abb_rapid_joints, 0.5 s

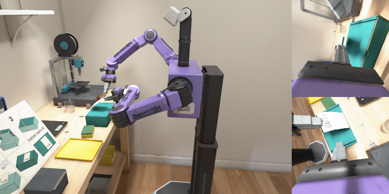R joints 142 20 10 95 32 -51 100, 565 -171 161, 14 56 -82, 97 -25 0, 0. L joints 72 22 89 116 -28 95 -27, 529 -63 154, 91 -25 -33, -34 0 -94, 0. Torso joints 783. Base. Camera 121 1158 670, 11 -92 -37, -99 -12 -1
T_ROB_R: MoveAbsJ [142.2,19.7,9.9,94.7,32.2,-51.4,99.7], vmax, fine, tool0;
T_ROB_R: g_MoveTo 0.0;
T_ROB_L: MoveAbsJ [72.0,21.6,88.8,115.6,-27.6,95.1,-27.4], vmax, fine, tool0;
T_ROB_L: g_MoveTo 0.3;
Set_torso [783.1];
Set_base [0.0,0.0,0.0];

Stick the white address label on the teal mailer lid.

T_ROB_R: MoveAbsJ [130.3,7.3,17.8,82.2,35.3,-47.1,104.9], vmax, fine, tool0;
T_ROB_L: MoveAbsJ [68.8,21.0,84.0,114.6,-33.5,94.9,-23.1], vmax, fine, tool0;
T_ROB_L: g_MoveTo 0.5;
